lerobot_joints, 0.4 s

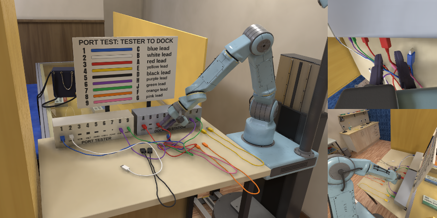R joints -32 27 -42 127 -20 -14 125, 575 -55 70, 66 -22 -72, -73 1 -68, 21. Torso joints 429. Base. Camera 1057 973 599, -39 -84 -38, -91 41 5
{"j1.pos": -31.6, "j2.pos": 27.1, "j3.pos": -41.8, "j4.pos": 126.6, "j5.pos": -20.4, "j6.pos": -13.6, "j7.pos": 124.7, "grip.pos": 29, "t1.pos": 428.7, "forward.pos": 0.0, "left.pos": 0.0, "turn_left.pos": 0.0}

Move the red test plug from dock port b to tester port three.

{"j1.pos": -33.6, "j2.pos": 31.0, "j3.pos": -44.8, "j4.pos": 128.4, "j5.pos": -10.6, "j6.pos": -24.3, "j7.pos": 123.5, "grip.pos": 29, "t1.pos": 429.0, "forward.pos": 0.0, "left.pos": 0.0, "turn_left.pos": 0.0}
